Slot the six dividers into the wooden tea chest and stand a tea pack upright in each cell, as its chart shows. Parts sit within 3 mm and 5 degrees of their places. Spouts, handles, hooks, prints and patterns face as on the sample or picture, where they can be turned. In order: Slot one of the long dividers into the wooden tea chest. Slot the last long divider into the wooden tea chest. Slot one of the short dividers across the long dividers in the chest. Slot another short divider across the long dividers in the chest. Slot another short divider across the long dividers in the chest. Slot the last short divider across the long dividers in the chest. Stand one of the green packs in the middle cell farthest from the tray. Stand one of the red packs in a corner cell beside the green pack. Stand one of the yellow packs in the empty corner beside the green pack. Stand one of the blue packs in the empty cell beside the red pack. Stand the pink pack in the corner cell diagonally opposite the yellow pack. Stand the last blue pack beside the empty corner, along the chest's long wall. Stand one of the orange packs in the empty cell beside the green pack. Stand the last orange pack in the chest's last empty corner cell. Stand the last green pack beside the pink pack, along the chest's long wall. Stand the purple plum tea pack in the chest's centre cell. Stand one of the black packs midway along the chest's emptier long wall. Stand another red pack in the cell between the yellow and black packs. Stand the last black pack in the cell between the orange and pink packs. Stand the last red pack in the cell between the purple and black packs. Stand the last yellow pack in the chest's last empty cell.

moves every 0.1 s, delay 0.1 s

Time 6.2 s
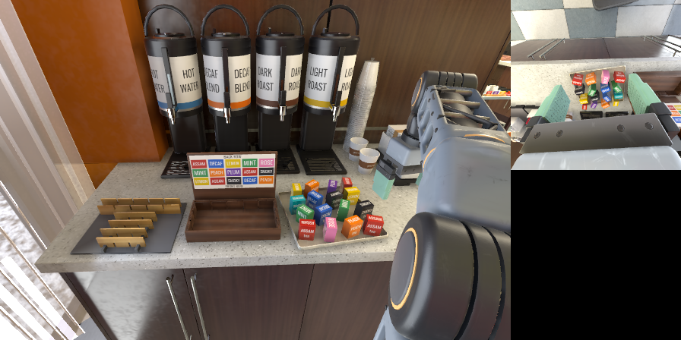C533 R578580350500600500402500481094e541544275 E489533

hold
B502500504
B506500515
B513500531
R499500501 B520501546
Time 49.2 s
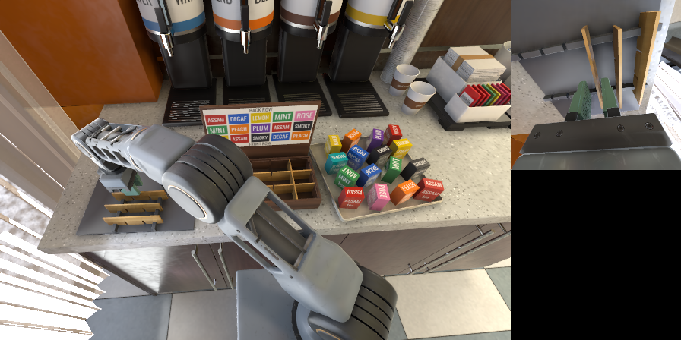C553 R416649341500600500504500400020e485572298 E496553

R501519500500500500480
R501517500
R500513500
R500507501
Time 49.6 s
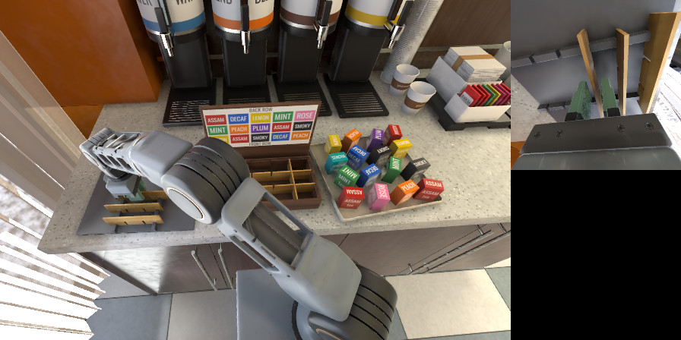C553 R417655341500600500504500400017e484574299 E496553

hold
R500500500
hold
hold
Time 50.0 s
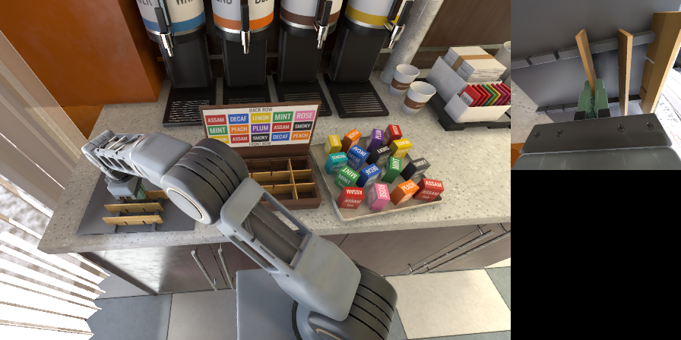C553 R417655341500600500504500400003e484574299 E496553

hold
R500494500
R500486500
R500477500
R502471500
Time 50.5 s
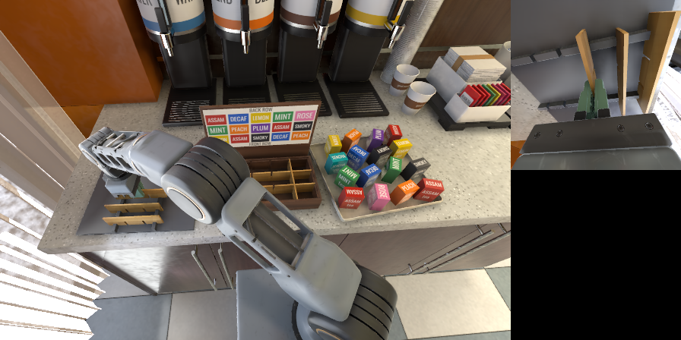C553 R417649341500600500504500400003e485572298 E496553

R508468501500501500500
R517470502499504500500
R535477505499511500500
R552485507499518500500
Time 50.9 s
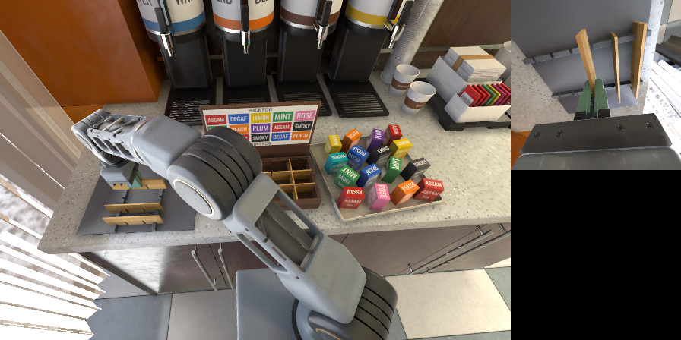C553 R424639342499600499497499400003e492563297 E496553

R563492508499526500500
R565497508499532499500
R566500508498535498500
R567500508498536498500
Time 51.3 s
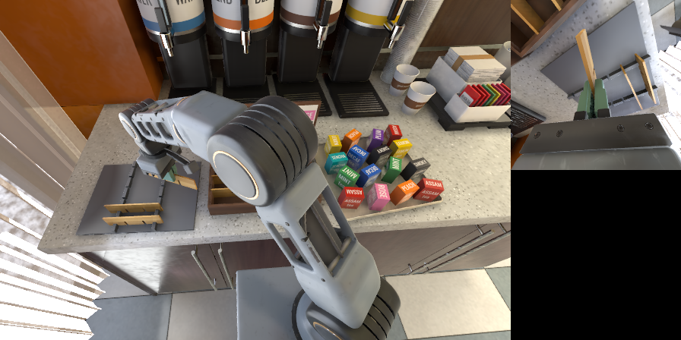C553 R450636345499600498456498410003e507550294 E496553

R567500508499536498500
R567500508499536498500
R566500509498536498500
R567500509498536498500
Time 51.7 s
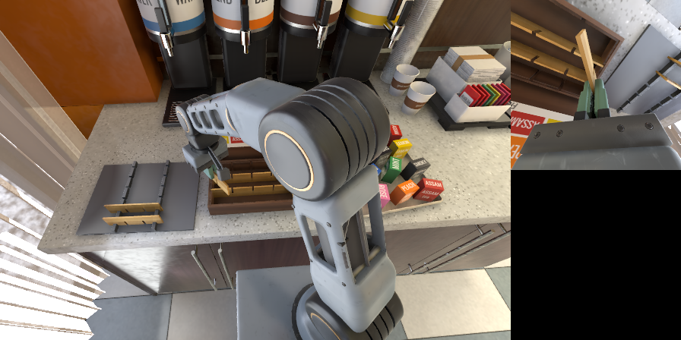C553 R478636349499600496418497443003e521544291 E496553

R568501509499536498500
R566501508499533497500
R560504508499525498500
R552508507499517498500
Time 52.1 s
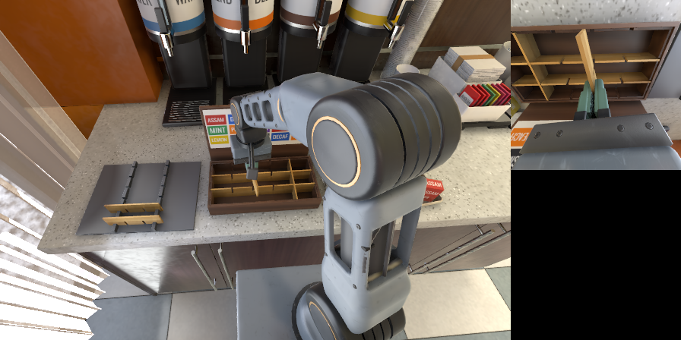C553 R504637352499600494401499485003e531541288 E496553

R536512506500509499500
R519513504
R507509502
R502503500500500499500
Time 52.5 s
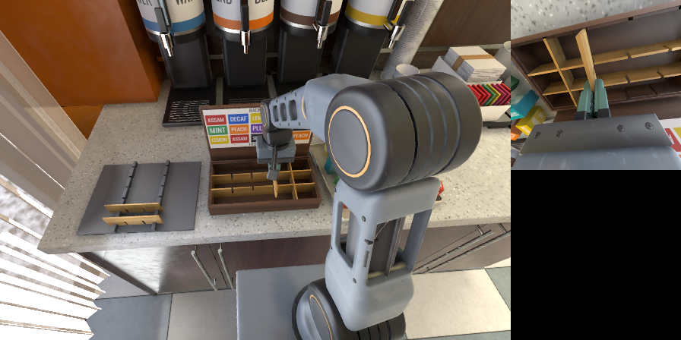C553 R515641353500600494400499493003e533541290 E496553

hold
hold
R500502500
R500504499501500499500
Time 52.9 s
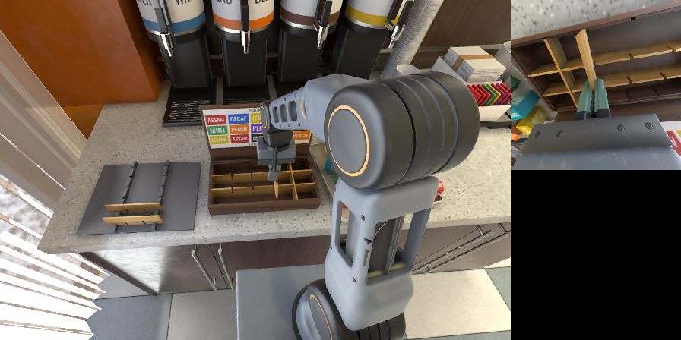C553 R515642353500600494400500493003e533541290 E496553

R500505499
R499504499
R500504500
R500504501
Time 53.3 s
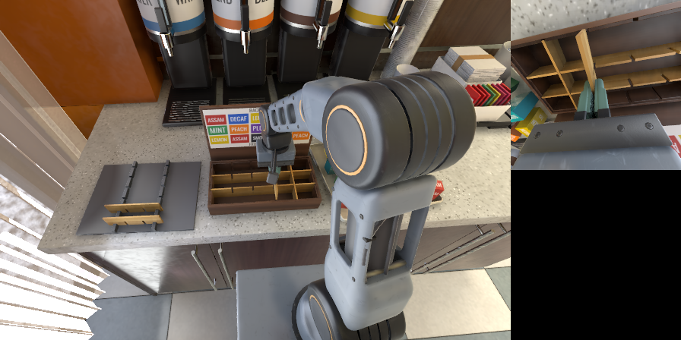C553 R515644353501600495400501493003e533541291 E496553

R500504501
hold
R500504500
R500506500500500500500
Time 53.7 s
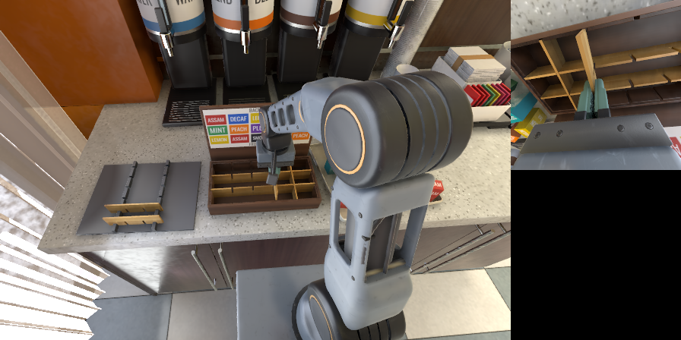C553 R514644353501600496400501494003e532542291 E496553

R500508500501500500500
R500510500
hold
hold
